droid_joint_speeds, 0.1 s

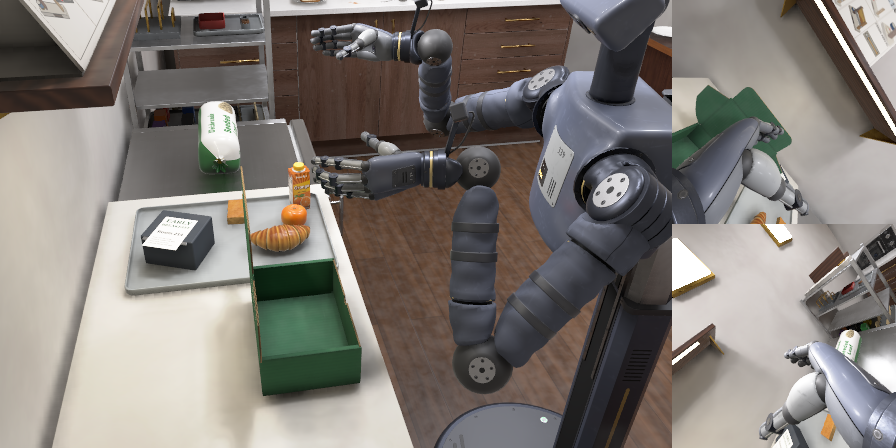R joints 49 43 -16 137 14 -90 122, 548 -257 431, 88 47 -11, 48 -88 8, 96, tips 15 -12 123, 21 106 124, 4 106 125, -13 107 122, -28 104 102. L joints 39 18 -29 144 -5 -91 125, 510 96 363, 73 -68 -2, -68 -73 9, 96, tips 15 12 123, 21 -106 124, 4 -106 125, -13 -107 122, -28 -104 102. Torso joints 736. Base. Camera 498 1046 833, 2 -84 -54, -100 -3 1

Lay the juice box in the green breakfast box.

[-0.86, 0.48, 0.60, -0.14, 0.76, 1.16, -0.34, 0.00, 0.000, 0.020, 0.010, 0.000, -0.020, 0.010, 0.000, -0.020, 0.000, 0.000, -0.020, 0.000, 0.000, -0.020, 0.010, 0.34, 0.00, -0.26, -0.02, -0.52, -0.87, -0.30, 0.00, 0.000, -0.020, 0.010, 0.000, 0.020, 0.010, 0.000, 0.020, 0.000, 0.000, 0.030, 0.000, 0.000, 0.020, 0.010, 0.000, 0.000, 0.000, 0.00]
